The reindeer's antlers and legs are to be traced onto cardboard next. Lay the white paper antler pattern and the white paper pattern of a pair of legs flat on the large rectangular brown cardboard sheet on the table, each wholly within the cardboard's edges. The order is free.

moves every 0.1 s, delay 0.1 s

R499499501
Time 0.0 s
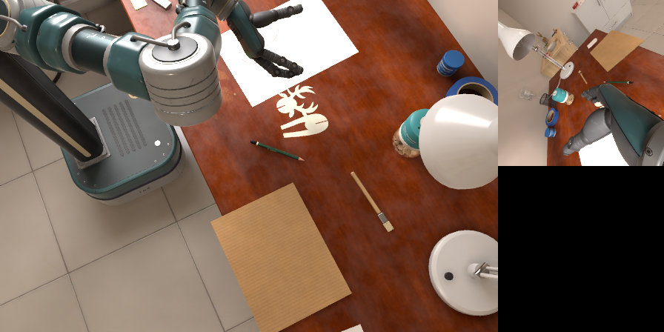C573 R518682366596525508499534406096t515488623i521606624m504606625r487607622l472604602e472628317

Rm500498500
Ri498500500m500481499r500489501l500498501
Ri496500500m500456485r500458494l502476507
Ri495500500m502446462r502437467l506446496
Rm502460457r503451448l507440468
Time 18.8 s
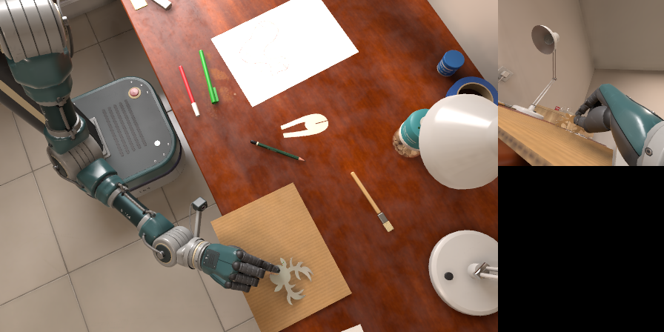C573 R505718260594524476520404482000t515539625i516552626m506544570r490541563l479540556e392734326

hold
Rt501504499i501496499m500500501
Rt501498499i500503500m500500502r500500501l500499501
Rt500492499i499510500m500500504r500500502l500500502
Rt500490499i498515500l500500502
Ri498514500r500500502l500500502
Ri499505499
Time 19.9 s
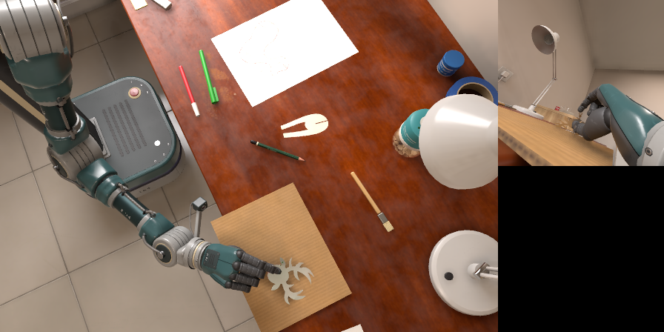C573 R505718260594524476520404483011t515529624i515565625m506544574r490540566l479539559e392734326

R480498507
R471495509
R473493508
R484495504
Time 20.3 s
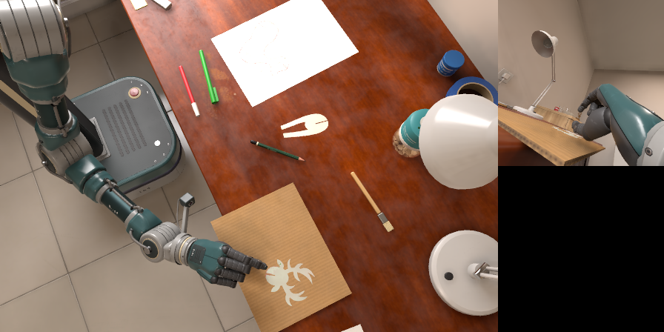C573 R497717262594524476520404482011t515529624i515565625m506544574r490540566l479539559e386734328

hold
hold
R500500501
hold
hold
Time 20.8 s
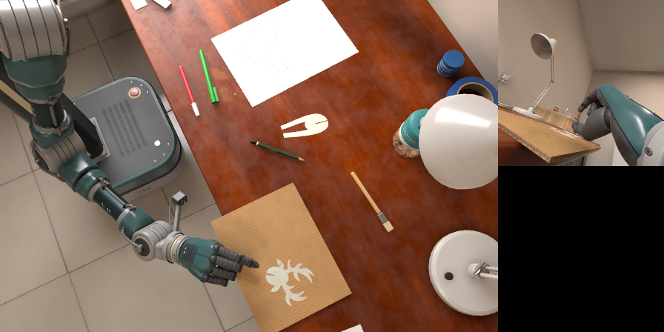C573 R494716263594524476520404482011t515529624i515565625m506544574r490540566l479539559e382733329

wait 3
R502498507499497502500
R505497513498493503500
R509494521497488504500
R512492526496484506500
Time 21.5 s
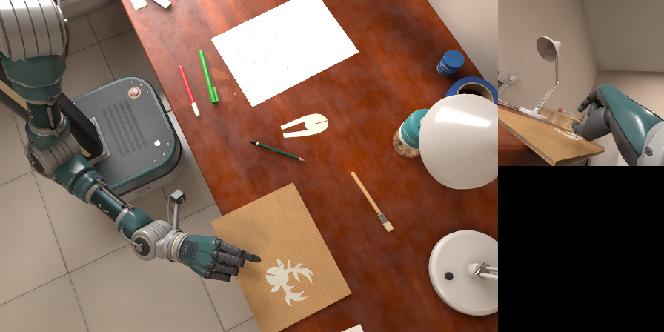C573 R496716266595526482524404485011t515529624i515565625m506544574r490540566l479539559e380732327

R515491530496482507500e491480466
R515492531496481507500
R516492533496481507500
R516492533495481507500
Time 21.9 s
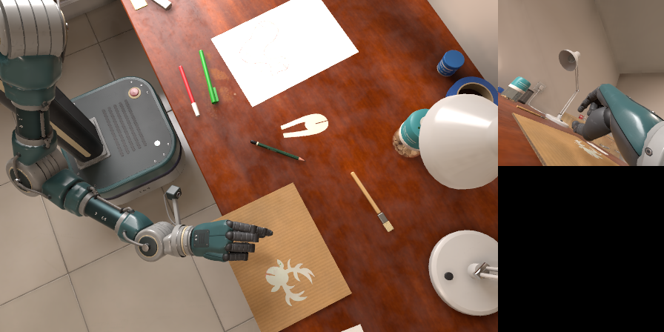C573 R501713278594534503534406498011t515529624i515565625m506544574r490540566l479539559e376725315

R517493534495481507500
R517494535495481507500
R518495537495481507500
R519496538495482507500
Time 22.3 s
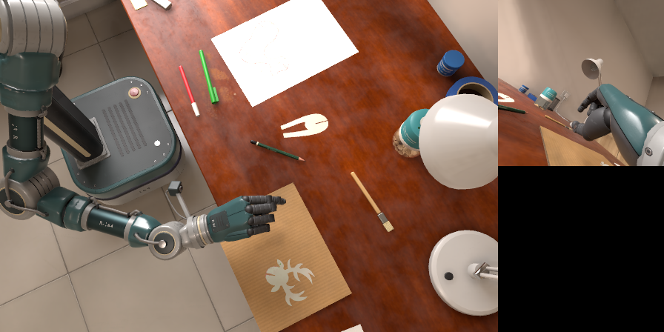C573 R508711293586544524542410514011t515529624i515565625m506544574r490540566l479539559e378714300

R520498540495482507500
R521500541495481507500
R522501543496481507500
R523503545496481508500
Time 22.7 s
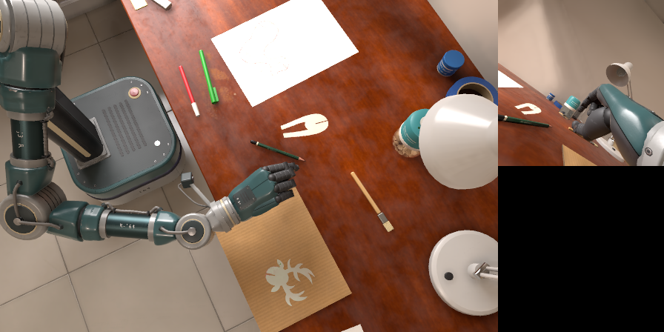C573 R515711309573554542544416531011t515529624i515565625m506544574r490540566l479539559e388704289

R524504548495482507500
R524506549495482507500e552482490
R524506549495482507500e554483495
R523506546496482507500
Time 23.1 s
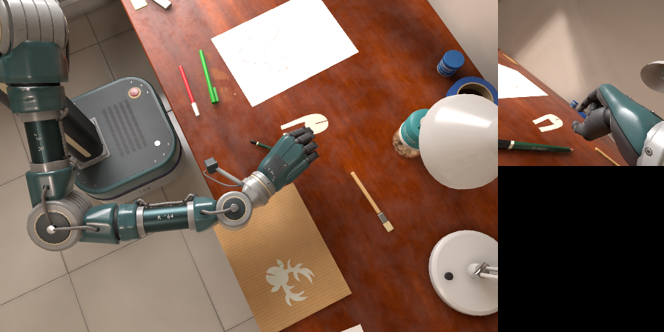C573 R524714329555564554543423547011t515529624i515565625m506544574r490540566l479539559e406696282

R518504538496486505500
R513503527497490504500
R505501515
hold
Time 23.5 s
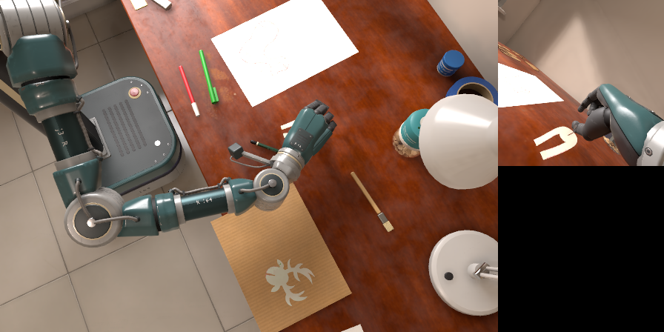C573 R531716343539570560538428558011t515529624i515565625m506544574r490540566l479539559e425689282

hold
R499499500
hold
hold
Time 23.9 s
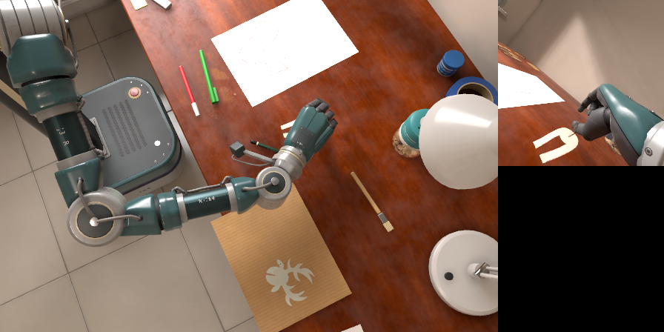C573 R531716343539570560539428558011t515529624i515565625m506544574r490540566l479539559e426689283

R498508500
R498516499
R498520499
R498515500
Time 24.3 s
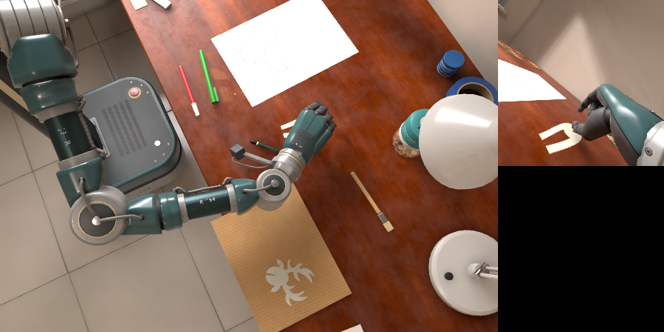C573 R531721343539570560539428558011t515529624i515565625m506544574r490540566l479539559e426691284

R493510501
R486505502
R476503503499501500500
R467502504499502501500t501494502
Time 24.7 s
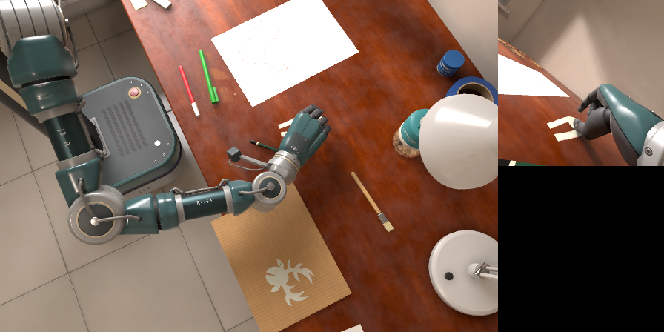C573 R528724343540570560538428558005t514534623i515565625m506544574r490540566l479539559e424693284

R459501503499503501500t501492502
R456501503t501491503
R455501502500502500500t501490503
R456502500499501501500t501489502
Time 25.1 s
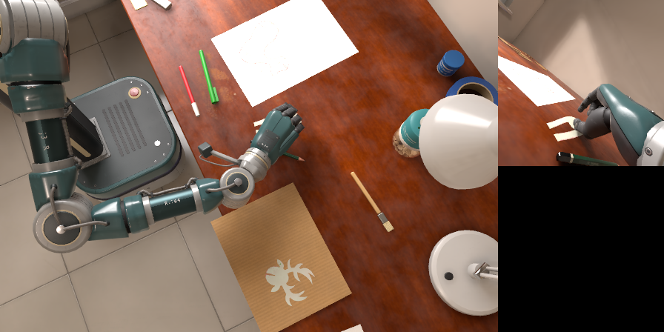C573 R511724344542570558541429557005t514534624i515565625m506544574r490540566l479539559e406692280

R455502498t502488502
R456502497499499501500t502487502
R456502495500498501500t502486502e457501506
R457503493500498501500e456508512
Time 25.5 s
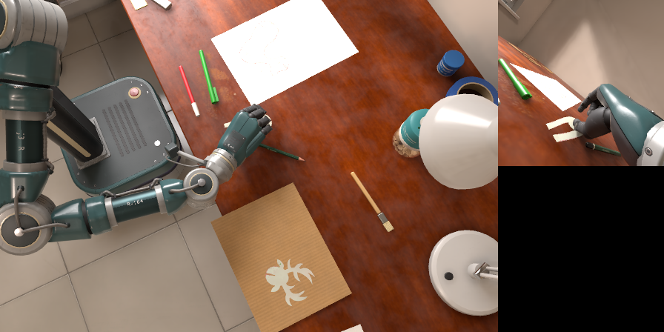C573 R494723342541571557541430558006t515533623i515565625m506544574r490540566l479539559e389690280

R457503491499497501500t502486502e455513518
R457503489499497501500t502485503e456514521
R458503488499497501500t502484503e459514524
R459503488499497501500t502484503e462515526
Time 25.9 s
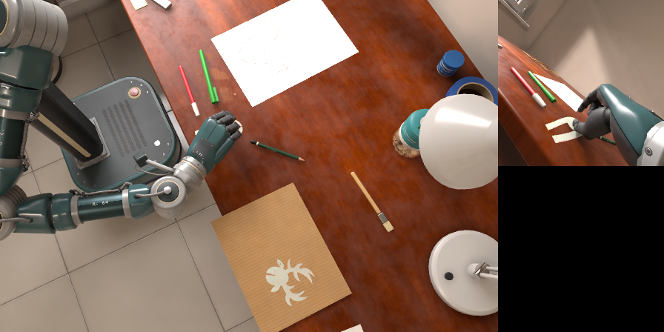C573 R479723339539571558540430559007t515532623i515565625m506544574r490540566l479539559e376694286

R465503490499497501500t502483503e470514525
R473503492t501483503e478513522
R485501496t501482502e490510514
R495498499t501481502e498508508
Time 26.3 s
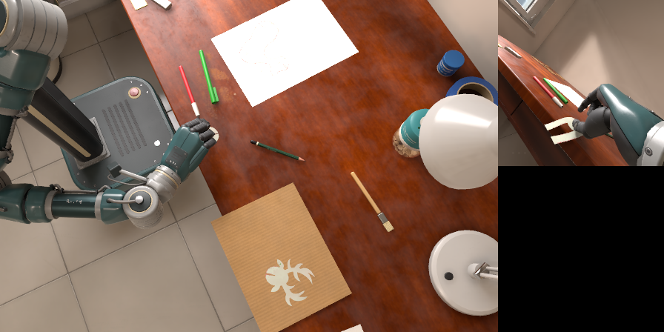C573 R467723334538572558538430561007t515532624i515565625m506544574r490540566l479539559e362699295

R500493501e502502501
R500490500500499501500e501499499
R496492496504500499500
R492496491509501496500t500494500
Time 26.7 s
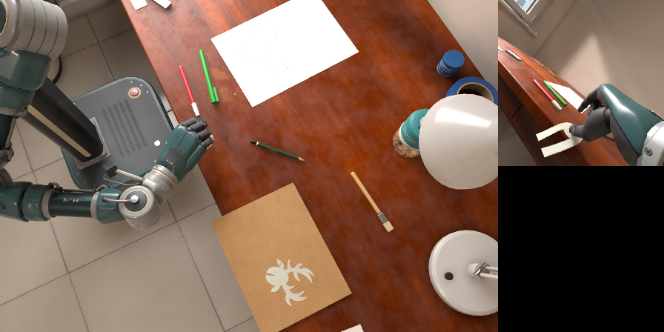C573 R466720334537572559538431561021t516518626i515565625m506544574r490540566l479539559e361701297

R487500486514502493500t499501500
R485501484516503492500t499504500
R484501482517503492500t499510499
R484501482517503492500t499511498
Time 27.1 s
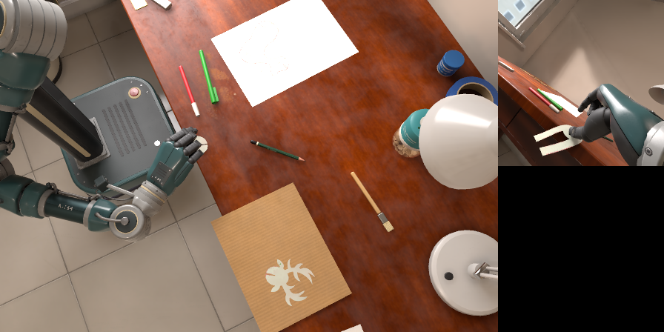C573 R461719329545556570533417545021t515518626i515565625m506544574r490540566l479539559e358706305

R484501482518502491500t500509498
R484503484518502491500t500505499
R487510486518502492500
R491518490517502493500
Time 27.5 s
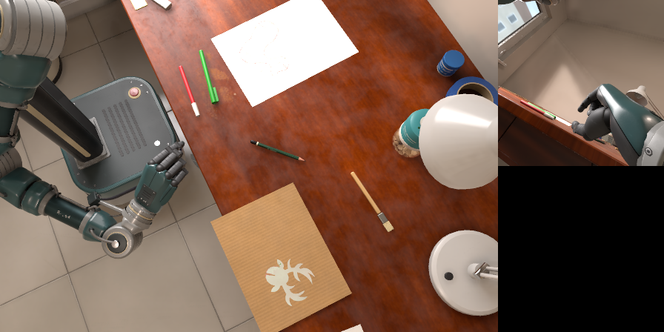C573 R455719321553531579523405522011t515528624i515565625m506544574r490540566l479539559e357713313

R497525497515501494500
R502526506512500496500
R506518514506500498500
R507507518502500499500e502502500
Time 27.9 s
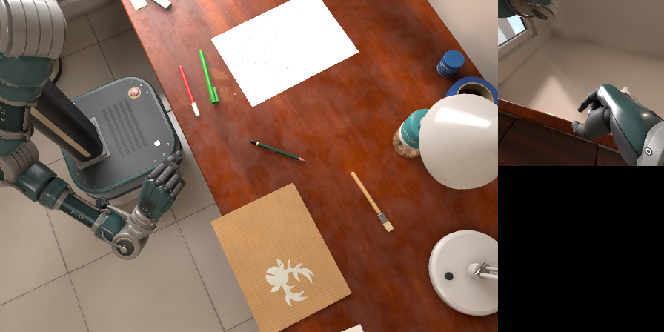C573 R454727321556511582516401502011t515529624i515565625m506544574r490540566l479539559e361720320

R505501514e498497495
hold
hold
hold
hold
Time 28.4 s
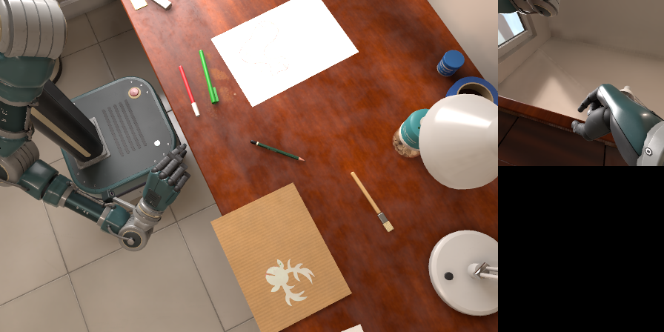C573 R455728325556510582516401501011t515529624i515565625m506544574r490540566l479539559e362721320

hold
R501500501
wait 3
R498500496497501502500
R495501491494502503500
R490503483490503506500
R487505479487503507500
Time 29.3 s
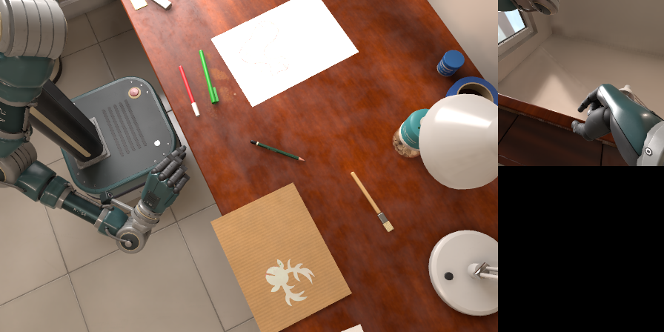C573 R455729323557514581518402505011t515529624i515565625m506544574r490540566l479539559e360719318

R486506476484503509500
R488508478484504509500
R491510482484504510500
R494513488485504511500
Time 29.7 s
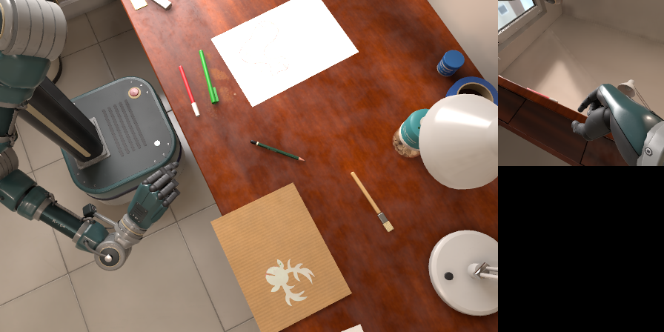C573 R450732314558536573529407523011t515529624i515565625m506544574r490540566l479539559e355711313

R498515492486505512500
R501516495486505513500
R502517496486505513500e493487495
R502517496486504513500
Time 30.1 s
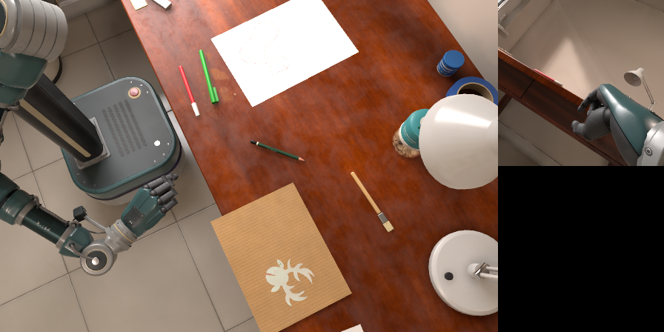C573 R448739309554558560545419538011t515529624i515565625m506544574r490540566l479539559e350704310

R502517496487505512500
R502517497486505513500
R503517497486505513500
R502518497486504513500e498490494
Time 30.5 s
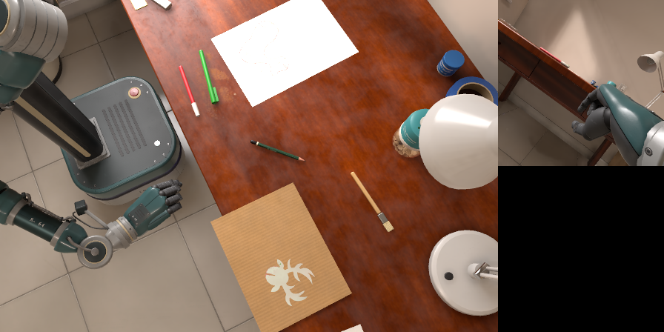C573 R449747306545577545560437548011t515529624i515565625m506544574r490540566l479539559e347698307

R502517497487504512500e499498499
R502516497488504511500e500501501
R502513498490504509500e501500499
R502509499492503506500e501500499
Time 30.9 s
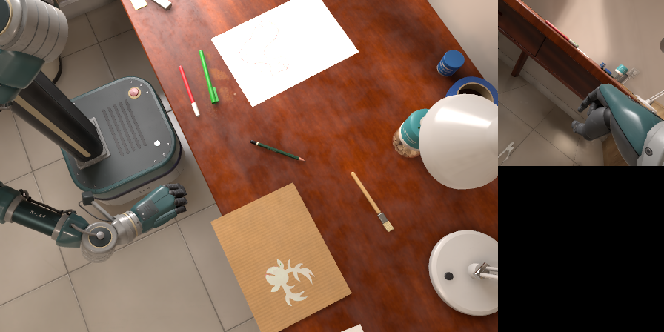C573 R449754304533590527572457554010t515529624i515565625m506544574r490540566l479539559e347695306

R501505500e501500499
Re501500499
R500500501500500501500
hold
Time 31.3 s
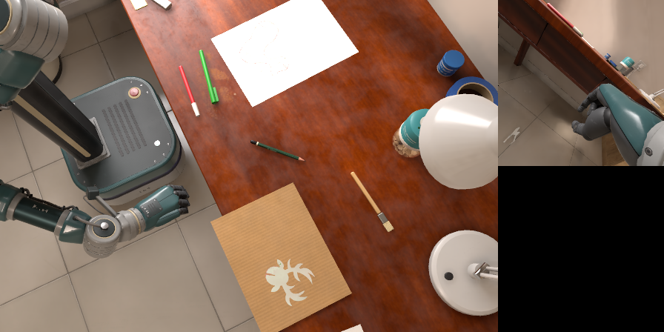C573 R449757303529594520576465555010t515529624i515565625m506544574r490540566l479539559e347695305

hold
hold
R500501501
R500503501e501506502
R500506501e501509501
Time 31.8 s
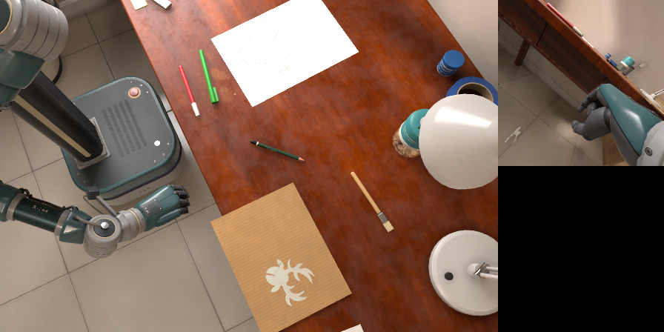C573 R449757303528594520576465555010t515529624i515565625m506544574r490540566l479539559e347695305

R501509501e500512500
R500513501e501514499
R500517501e501518500
R500520501e501521500
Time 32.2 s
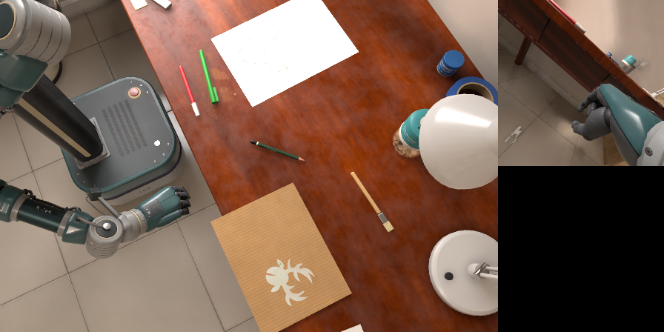C573 R449761303528594520576465555010t515529624i515565625m506544574r490540566l479539559e347699305

R501523501e501523500
R501526501e502524500
R500525501e502523500
R500522501e501522500
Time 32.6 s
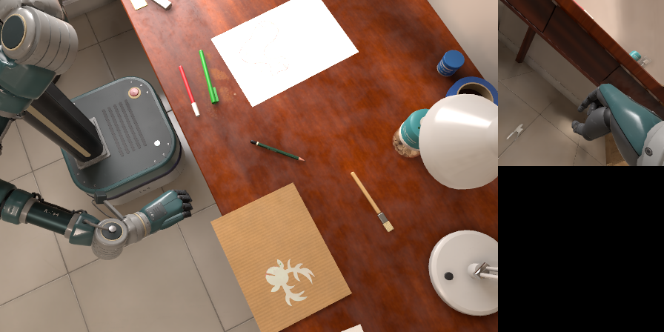C573 R449771303528594520576465555010t515529624i515565625m506544574r490540566l479539559e347710306

R500520500e500521500
R500520500e501521499
R500521501e501522499
R501521501e500523499
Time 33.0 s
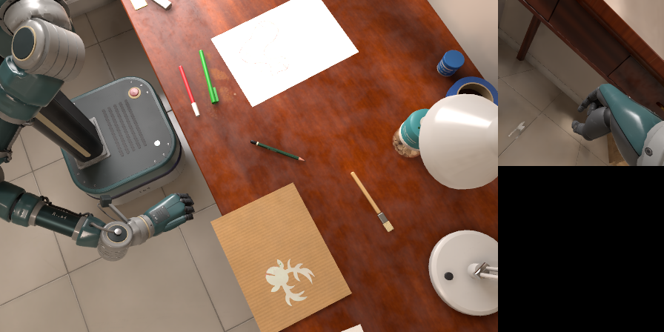C573 R449780303528594520576465555010t515529624i515565625m506544574r490540566l479539559e347718306

R501524501e501525500
R500523501e501523500
R500521501e500522500
R500521501e500522500
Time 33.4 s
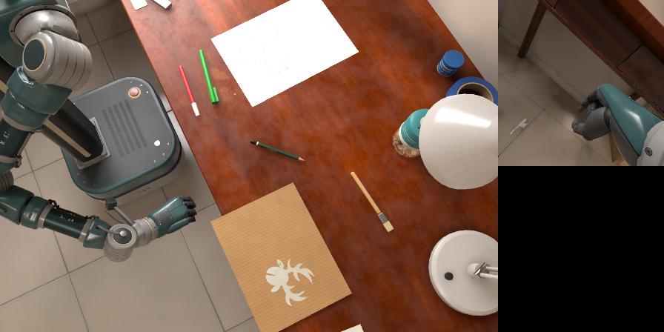C573 R449788303528594520576465555010t515529624i515565625m506544574r490540566l479539559e347726306

R500522501e501523499
R500522501e500523499
R500522500e501524499
R501524500e501525500
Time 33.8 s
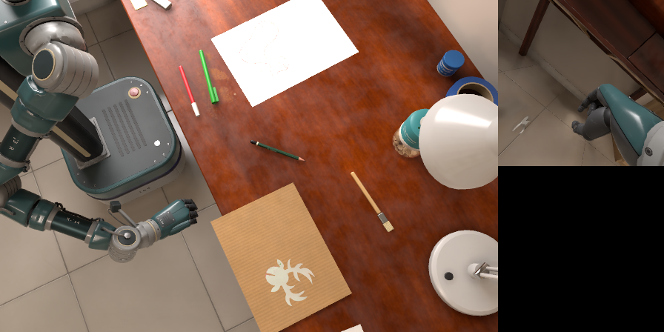C573 R449797304528594520576465555010t515529624i515565625m506544574r490540566l479539559e347734306

R501524501e501524500
R500523501e501523500
R500521501e500522500
R500521500e500522500
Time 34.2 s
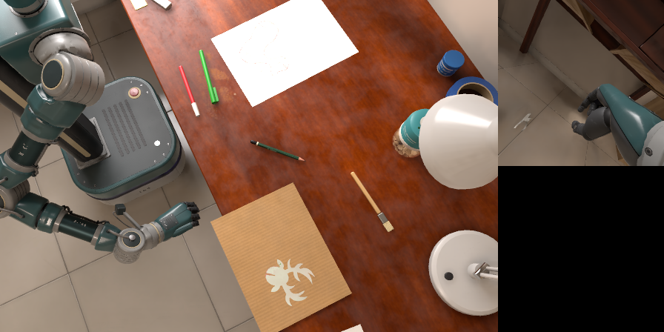C573 R449806303528594520576465555010t515529624i515565625m506544574r490540566l479539559e347744306

R500521501e500522499
R500523501e500523499
R500524501e501525500
R501523500e501524500
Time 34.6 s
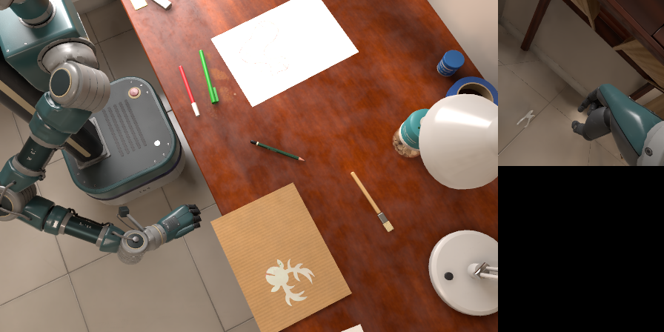C573 R449815304528594520576465555010t515529624i515565625m506544574r490540566l479539559e347752306

R500521500e501522500
R500520501e500521499
R500522501e500523500
R501523501e501524500
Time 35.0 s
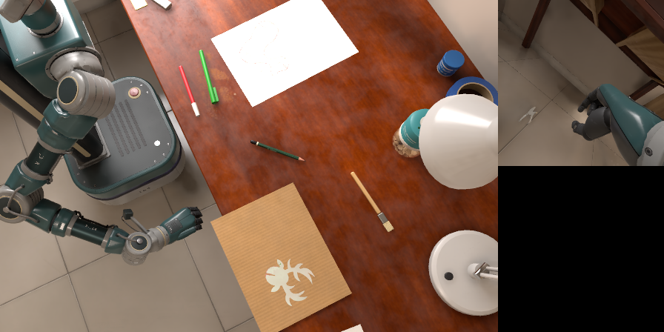C573 R449825304528594520576465555010t515529624i515565625m506544574r490540566l479539559e347764306

R500521500e501522500
R500521500e500521500
R500521500e500521500
R500522501e501522500
